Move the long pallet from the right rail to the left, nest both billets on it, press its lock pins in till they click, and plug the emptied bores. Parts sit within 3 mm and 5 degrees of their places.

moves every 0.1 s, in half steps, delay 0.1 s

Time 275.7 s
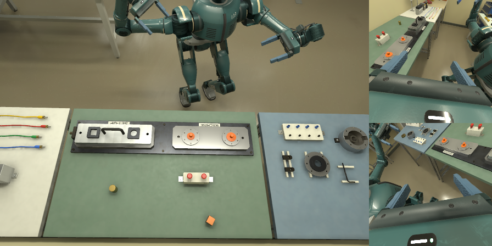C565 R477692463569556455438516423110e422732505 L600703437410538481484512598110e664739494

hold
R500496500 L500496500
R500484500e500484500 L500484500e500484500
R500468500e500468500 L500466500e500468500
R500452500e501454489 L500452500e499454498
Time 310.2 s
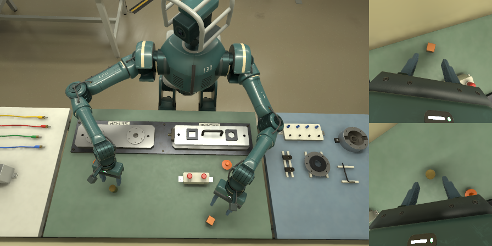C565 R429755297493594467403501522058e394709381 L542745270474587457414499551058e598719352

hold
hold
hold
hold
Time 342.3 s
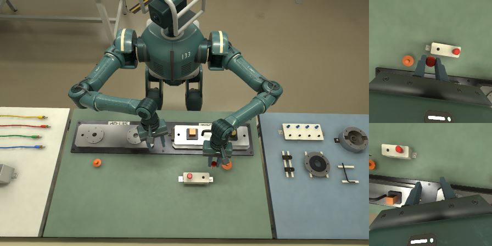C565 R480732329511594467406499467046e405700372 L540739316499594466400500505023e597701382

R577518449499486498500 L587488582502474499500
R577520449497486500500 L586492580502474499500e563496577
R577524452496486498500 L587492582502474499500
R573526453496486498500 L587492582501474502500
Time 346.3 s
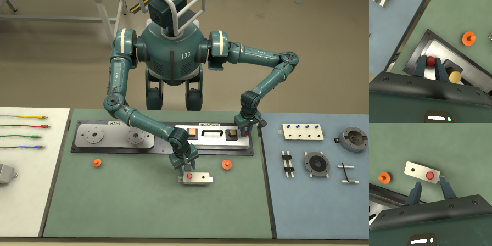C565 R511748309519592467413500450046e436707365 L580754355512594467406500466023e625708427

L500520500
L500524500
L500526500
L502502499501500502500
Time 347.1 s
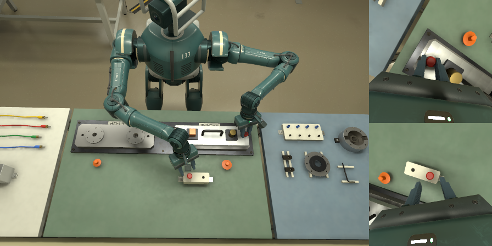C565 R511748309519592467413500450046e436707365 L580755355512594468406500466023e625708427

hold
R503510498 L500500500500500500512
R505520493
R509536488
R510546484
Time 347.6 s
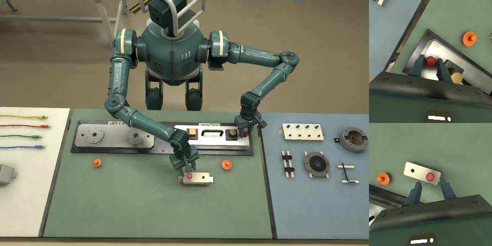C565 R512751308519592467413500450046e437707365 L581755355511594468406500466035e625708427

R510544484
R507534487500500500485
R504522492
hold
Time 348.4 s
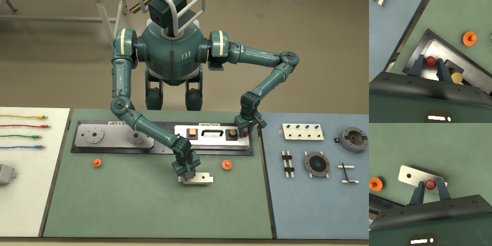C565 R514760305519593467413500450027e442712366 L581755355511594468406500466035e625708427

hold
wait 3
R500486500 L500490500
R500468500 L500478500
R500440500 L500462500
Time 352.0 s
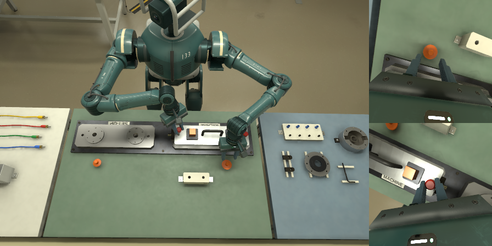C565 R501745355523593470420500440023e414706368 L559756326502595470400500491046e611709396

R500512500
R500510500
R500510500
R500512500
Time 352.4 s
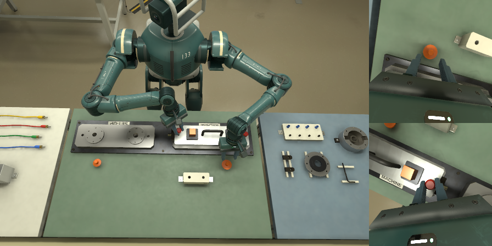C565 R501747355523593470420500440023e414707368 L559756326502595470400500491046e611709395

R500512500
R500514500
R500516500
R500516500
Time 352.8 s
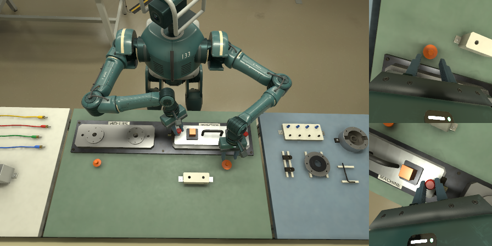C565 R501749355523592470420500440023e414708368 L559756326502595470400500491046e611709395

R500514500
R500518500
R502520499
R502524499
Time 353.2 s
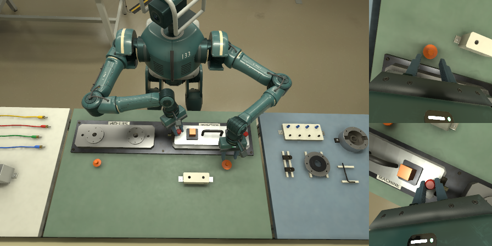C565 R501751355523592469420500440023e414709368 L559756327502595470400500491046e611709395

R502524499
R500522500
R500522500
R500522500
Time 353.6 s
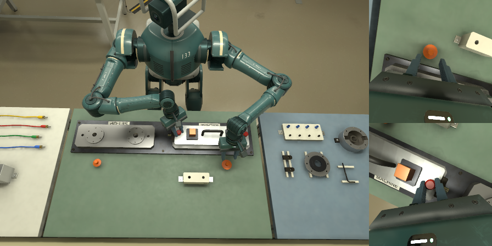C565 R501753355523592469420500440023e413710368 L559756327502595470400500491046e611709395

R502522499
R502522499
R502526499
R502528499
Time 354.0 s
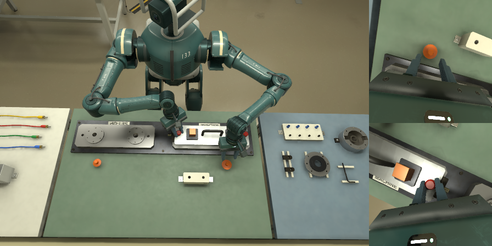C565 R501754355523592469420500440023e413711368 L559756327502595469400500491046e611709395

R502500499
hold
hold
hold
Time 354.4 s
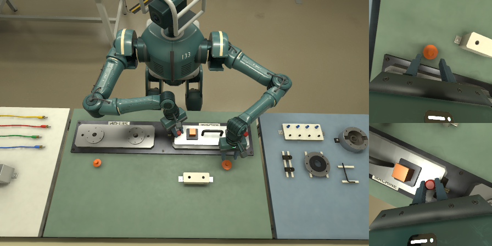C565 R501755355522593470420500440023e414711368 L559756326502595470400500491046e611709395

hold
hold
R501500502500500500512 L500510497
L501520494
L501536489
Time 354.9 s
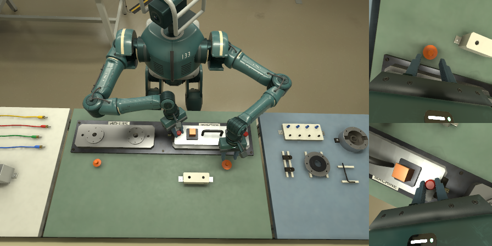C565 R501755355522593470420500440029e414711368 L559757326502595470400500491046e611709395

L500546484
L500546484
L501536489500500500480
L501522494
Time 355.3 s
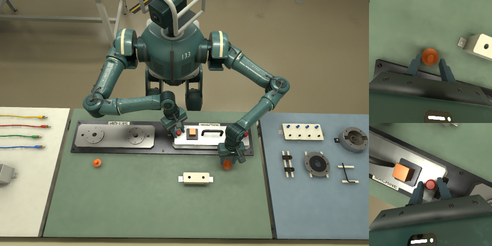C565 R501755355522593470420500440035e414711368 L559766323502595470400500491046e609712394

L500510497
L499504498
hold
hold
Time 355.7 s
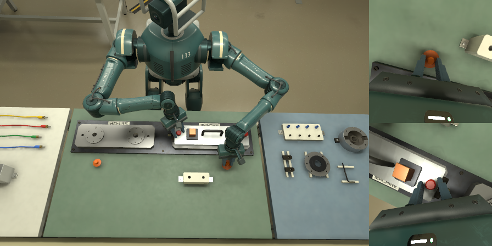C565 R501755355522593470420500440035e414711368 L559768323502595470400500491026e609713394

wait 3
L500498500500500500474
hold
L500500500
hold
hold
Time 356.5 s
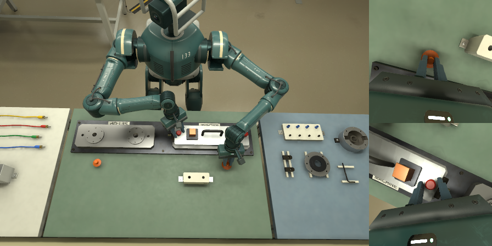C565 R501755355523593470420500440035e414711368 L559768323502595470400500491016e609713394

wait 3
R500488500 L500486500
R500474500 L496466501
R496458498 L479438506500504500500
R483452495500500500511 L457424513500510500500
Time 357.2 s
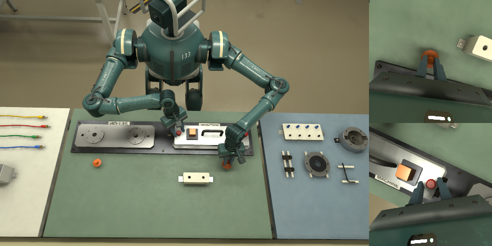C565 R501751355522593470420500440035e414710368 L558763323502595470400500491016e609712394

R456456486502506499500 L429430520500518500500
R428472480502512499500 L409446526500522500500e470474468
R409486472503520500500 L394466530500526500500e458476459
R401496471501526502500 L391478533500528500500
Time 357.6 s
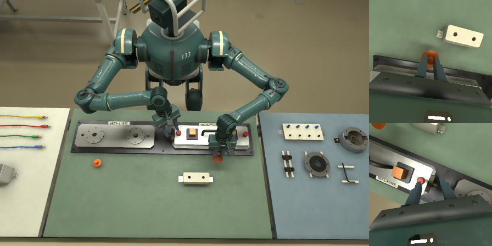C565 R491743352521593469417501445046e407706371 L543750327498595469400500504016e605707389

R398502471501530502500 L389488534500530500500
R397504469503530500500 L386488533500530500500
R397506469503530500500 L386488533500530500500
R397508469503530500500 L388488532500528500500
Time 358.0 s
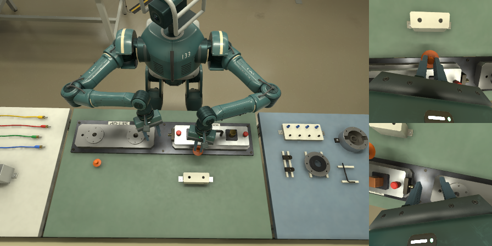C565 R470744345514593467407501463046e391707379 L520747334493595470403500525016e594705380

R398508471501532502500 L389490534501528502500
R398506471501532502500 L388490535501530502500
R398506471501530502500e455498546 L388490535500530500500
R398506471503530500500e458498543 L389490534498528501500
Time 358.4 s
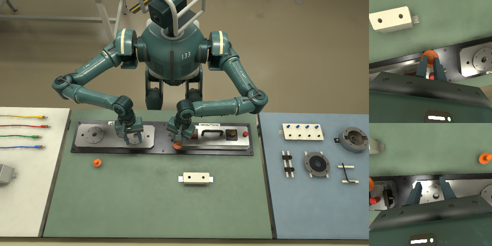C565 R448745339506594466401501485046e379709389 L497745341486595473411500545016e579703371

R397506472503530500500e464500541 L389490534498528501500
R397506472503530500500e470502539 L389490534501530502500
R398508471501530502500e474502535 L389490534500530500500
R399512472501530502500e479502532 L389496534498528501500
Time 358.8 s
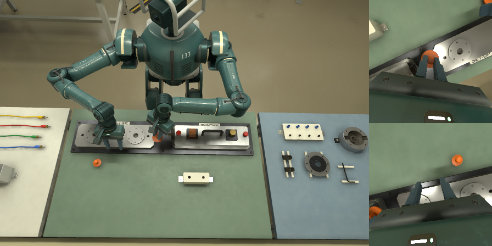C565 R427746333499595467400501506046e372709398 L473743348481595477422500562016e560701366

R406518475501526502500 L392506534498524501500
R417522476501518502500 L401518532501520502500
R440530481501510502500 L426534522501512502500
R463534488500506500500 L454544513498506501500
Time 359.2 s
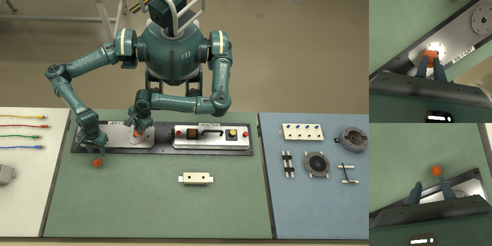C565 R408750327493595469402500522046e368710404 L452745354477595480433500574016e540701366

R483530495 L481540505498502501500
R497520500 L495528504
R503512500 L500516500
L502508499
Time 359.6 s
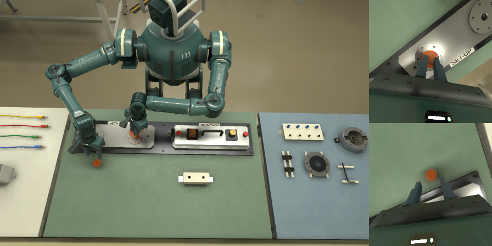C565 R405756327493595469403500524046e367711406 L448752356477595480434500575016e535705367

R500502500
hold
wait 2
L501502502
L501506502
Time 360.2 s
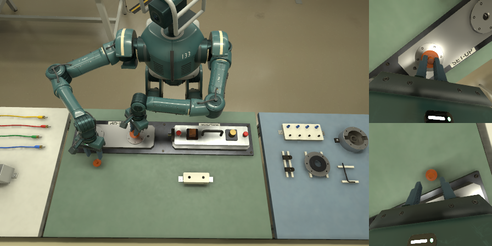C565 R405756327493595469403500524046e367712406 L448753355477595480434500575016e535705366

L501508502
L501510502
L501512502
L500512500
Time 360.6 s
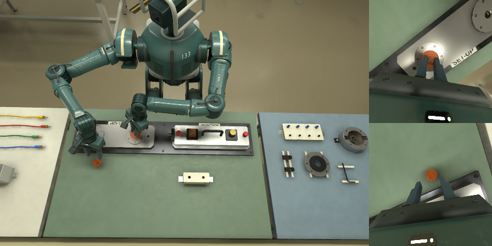C565 R405756327493595469403500524046e367712406 L448755356477595480434500575016e536706366

L499510498
L500510500
L500510500
L500510500
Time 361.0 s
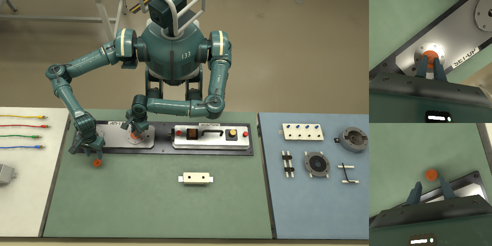C565 R405756327493595469403500524046e367712406 L448757356477595480434500575016e536707366

L500512500
L500512500
L500512500
L500510500
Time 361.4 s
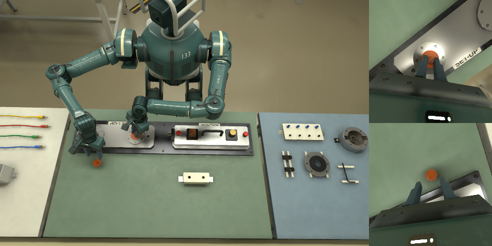C565 R405756327493595469403500524046e367712406 L448759356477595480434500575016e536709366

L500512500
hold
L499500498500500500500
L500500500
hold
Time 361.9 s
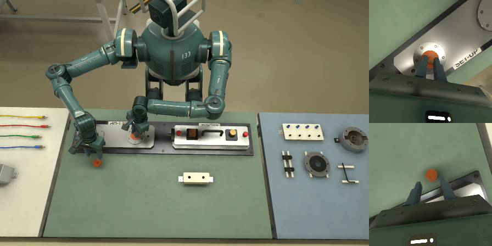C565 R405757327493595469403500524046e367712406 L448759356476595480434500575016e536709366

hold
hold
hold
L500500500500500500513
R498508497
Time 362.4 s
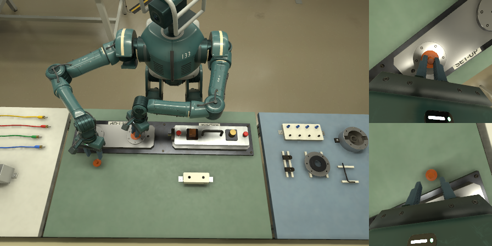C565 R405756327493595469403500524046e367712406 L448759356476595480434500575016e536709366

R498520494
R496536488
R494546487
R494544487
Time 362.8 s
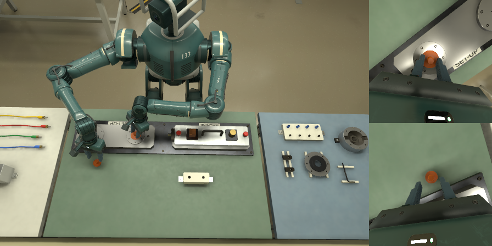C565 R405761325493595469403500524046e367713405 L448759356476595480434500575029e536709366

R496534488500500500480
R498520491
R500510497
R500504500
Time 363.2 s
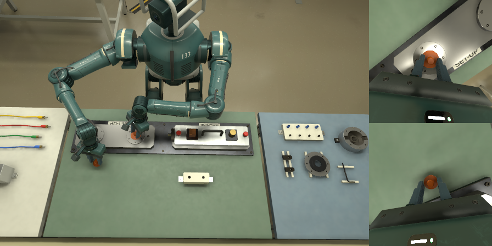C565 R404768323493595469403500524029e368715404 L448759356476595480434500575029e536709366

hold
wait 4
R500498500500500500474
hold
hold
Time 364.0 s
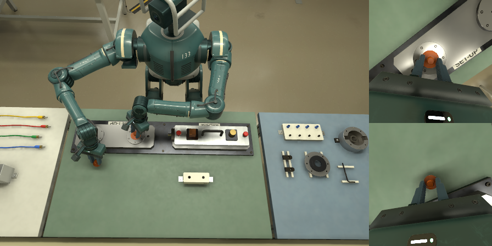C565 R404768323493595469403500524025e368715404 L448759356476595480434500575029e536709366

hold
hold
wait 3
R500486500 L500488500
R498466504 L501472502499500498540
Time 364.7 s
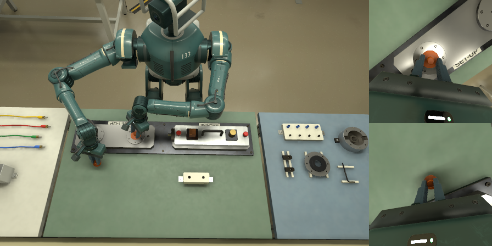C565 R404768323493595469403500524016e368715404 L448759356476595480434500575029e536709366

R496442524500504500500 L507444505
R491428550500510500500 L513424513500500500500
R487430577500512500500 L529414523
R485444594501512502500 L543416535498500501500
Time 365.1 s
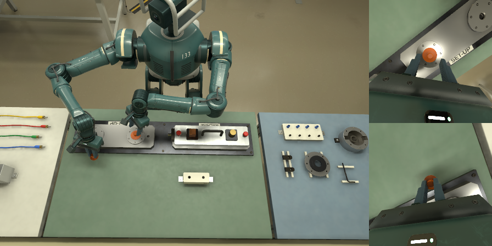C565 R403755330491595469404501528016e366712407 L450747357476595479434500575052e537703366

R482462603501514502500 L549424540
R482474603503514500500 L551434542498500501500
R486496585502510499500 L543450535
R491516560502506499500 L534464527
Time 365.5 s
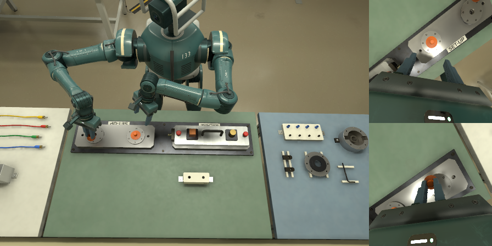C565 R399748350488595470407500536016e360709423 L460731366475594477434501575069e545695366

R495526532 L522478518
R497526512 L516486513500500500500
R498518501 L509492508
R502510499
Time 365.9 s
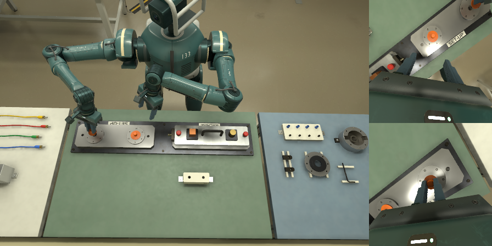C565 R398752356488595470408500538016e358709431 L464727369475594477434501575069e549692367

hold
hold
hold
R500502500
R497504500
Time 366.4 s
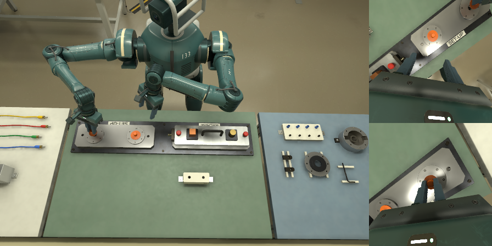C565 R398753356488595471408500538016e358709431 L465727369475594478434501575069e550692367

R497508500
R499510498
R500512500
R500510500
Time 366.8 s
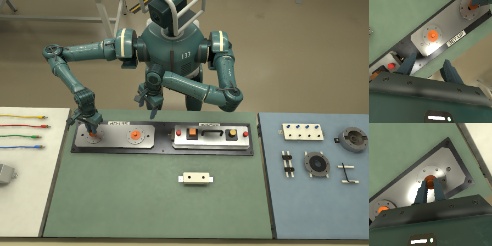C565 R398755356488595471408500538016e358709431 L465727369475594478434501575069e550692367

R500510500
R500510500
R500512500
R500512500
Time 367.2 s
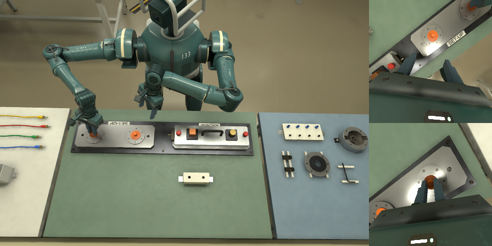C565 R398757356488595471408500538016e358709431 L465727369475594478434501575069e550692367

R500512500
R500510500
R500510500
R500510500
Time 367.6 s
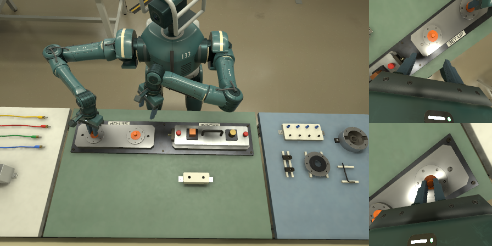C565 R398759356488595470408500538016e358710431 L465727369475594478434501575069e550692367

R500512500501500502500
R500514500
R499502498500500500500
R500502500502500499500
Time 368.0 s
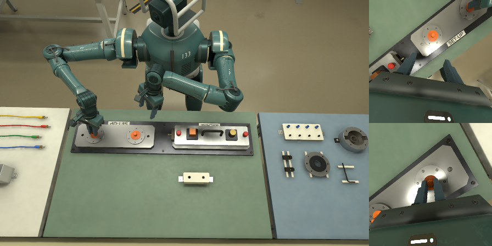C565 R398759356487594470408500538016e358710431 L465727370475594477434501575069e550692367

hold
hold
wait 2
R500502500500500500513
hold
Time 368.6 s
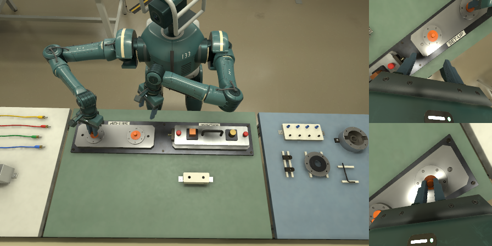C565 R398759356487595470408500538016e358710431 L465727369475594478434501575069e550692367

hold
hold
R500498500
R500490500
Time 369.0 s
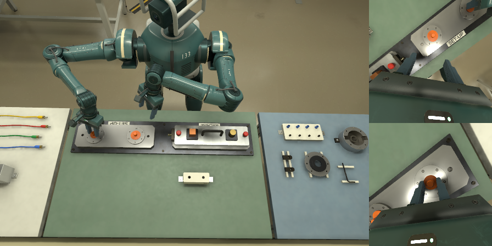C565 R398760356487595470408500538029e358710431 L465727369475594478434501575069e550692367

R500476500500500500540
R501450504
R501424512
R501412527
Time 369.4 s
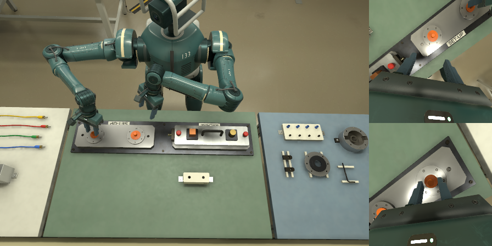C565 R398754356487595470408500538040e358709431 L465727369475594478434501575069e550692367

R502412544
R501426550
R500444546
R499466531
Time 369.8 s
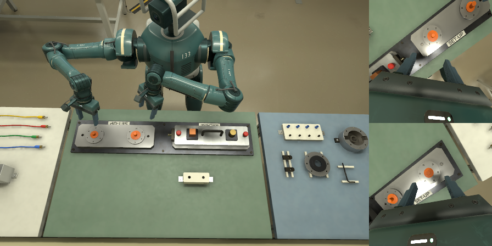C565 R398737364487594470408500538069e358707435 L465727369475594478434501575069e550692367

R501482517
R501494507
hold
hold
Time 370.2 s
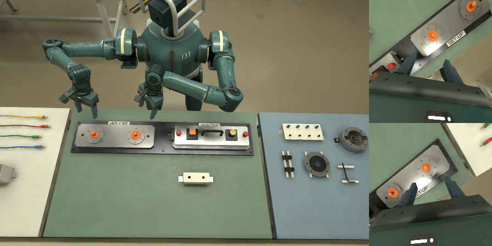C565 R398732368487595470408500538069e357706437 L465727369475594478434501575069e550692367

hold
hold
hold
hold
